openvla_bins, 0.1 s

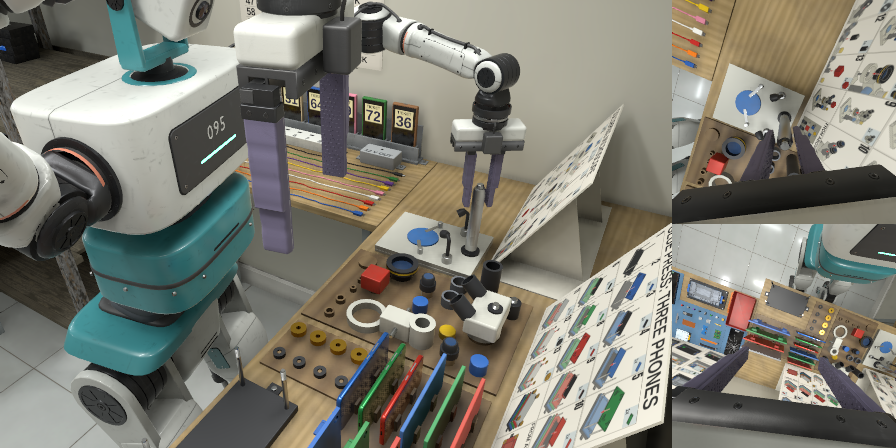R -25 -26 487, 2 83 55, 33 -53 78, 128. L 288 -50 1066, 2 84 55, 100 -2 0, 34. Base. Camera 1503, -2 -83 -55

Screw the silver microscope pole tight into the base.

128 128 128 128 128 128 255 128 128 128 127 93 105 68 128 128 128
